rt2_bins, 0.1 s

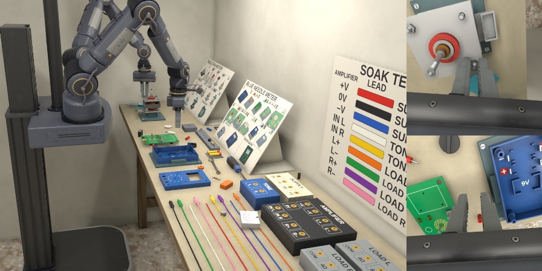R 433 -148 115, 0 0 -100, -21 -98 0, 16. L 378 352 115, -1 1 -100, -95 30 1, 9. Base. Camera 44 -1730 646, 28 90 -34, 96 -29 3

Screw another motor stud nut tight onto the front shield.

0 128 128 128 128 128 128 218 128 128 128 129 128 86 255 128 128 128
